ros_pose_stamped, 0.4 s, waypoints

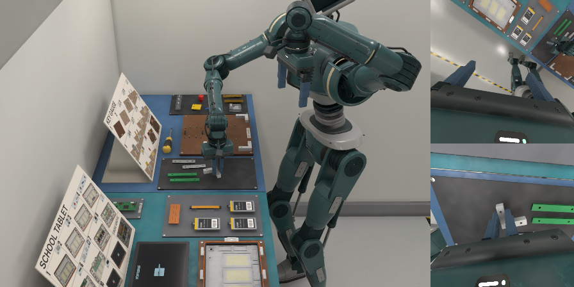R 433 4 36, 0 0 -100, 100 -5 0, 13. L 360 379 521, 0 0 -100, 0 -100 0, 110. Base. Camera 960 1428 1109, -29 -80 -53, -94 34 0
right_pose: {position: {x: 0.4335, y: 0.0043, z: 0.0358}, orientation: {x: 0.724, y: 0.690, z: 0.001, w: 0.001}}
right_gripper: {position: 0.0128}
left_pose: {position: {x: 0.3596, y: 0.3789, z: 0.5208}, orientation: {x: 1.000, y: 0.000, z: 0.000, w: 0.000}}
left_gripper: {position: 0.1100}
base: {forward: 0.0000, left: 0.0000, turn_left: 0.000}

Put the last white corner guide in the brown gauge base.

right_pose: {position: {x: 0.4132, y: -0.0635, z: 0.0614}, orientation: {x: 0.652, y: 0.758, z: 0.000, w: -0.002}}
right_gripper: {position: 0.0000}
left_pose: {position: {x: 0.3595, y: 0.3786, z: 0.5210}, orientation: {x: 1.000, y: 0.000, z: 0.000, w: 0.000}}
base: {forward: -0.0001, left: 0.0000, turn_left: 0.000}
